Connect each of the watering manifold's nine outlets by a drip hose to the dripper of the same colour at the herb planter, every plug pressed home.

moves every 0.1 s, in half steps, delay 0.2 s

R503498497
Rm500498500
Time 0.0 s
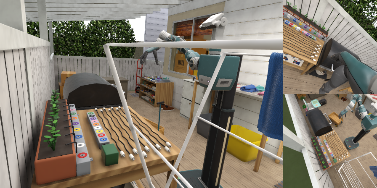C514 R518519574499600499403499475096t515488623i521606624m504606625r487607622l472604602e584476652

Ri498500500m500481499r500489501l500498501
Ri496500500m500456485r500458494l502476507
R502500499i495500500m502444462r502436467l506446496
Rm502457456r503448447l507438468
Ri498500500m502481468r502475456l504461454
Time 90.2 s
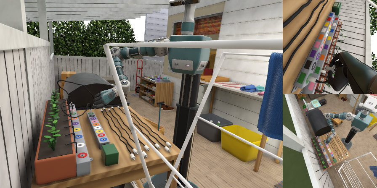C514 R437577485412548503495498400000t516536606i519558607m506545562r490543556l478542551e457509574

hold
hold
hold
hold
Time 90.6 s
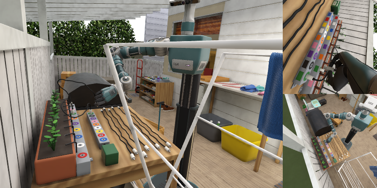C514 R439575486413549507492500400000t516536606i519558607m506545562r490543556l478542551e456508573

hold
R504502499
R502514499499500502500
R500526500
R498542501499500504500
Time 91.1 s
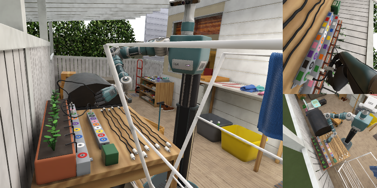C514 R439575485413549507492500400000t515536606i519558607m506545562r490543556l478542551e456509572

R498550499498500507500
R487544499496500509500
R476530502498500507500
R472516503499500504500
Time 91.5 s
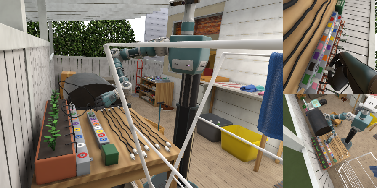C514 R437584485411545506492498400000t515536606i519558607m506545562r490543556l478542551e457514569

R478504502499500502500
R488500501
hold
hold
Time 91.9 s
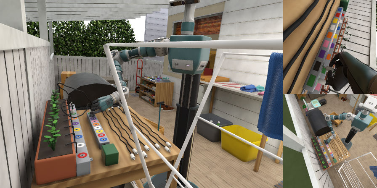C514 R432587486410543506492497400000t515536606i519558607m506545562r490543556l478542551e457514569

hold
hold
hold
hold
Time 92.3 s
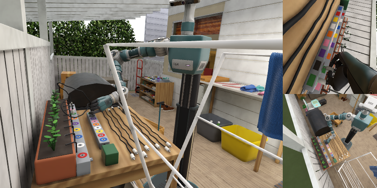C514 R431588486410543506492497400000t515536606i519558607m506545562r490543556l478542551e457514569

R502500499493500498500
R502502499487500497500
R502506501
R502508501496500499500
R502506499e498500494
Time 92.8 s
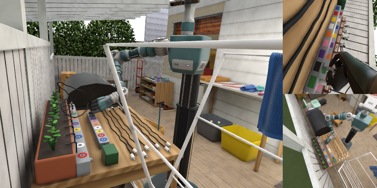C514 R431588486410544503492491401000t515536606i519558607m506545562r490543556l478542551e457515570

R502506499499500496500e497494495
R505508503500500494500e500498500
R508510506e501500504
R508510506501500496500
